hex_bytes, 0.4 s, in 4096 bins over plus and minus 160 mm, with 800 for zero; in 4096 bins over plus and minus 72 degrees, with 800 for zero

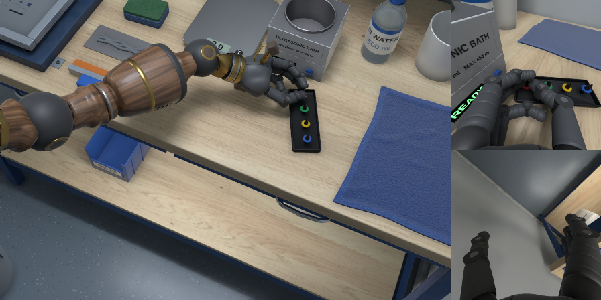R 313 841 84, 0 100 0, -35 0 94, 126, tips 0 -75 145, 23 74 147, 0 74 147, -23 74 147. L 194 942 728, 91 42 1, 1 0 -100, 4, tips 0 13 145, 23 5 136, 0 -8 147, -23 23 103. Camera 976, 3 86 52, 100 -4 0

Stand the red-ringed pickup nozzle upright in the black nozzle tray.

8077D580180080080600080080080080080080080080080080080080080381D8327F9800803FFF800800800800800800800800800800800800
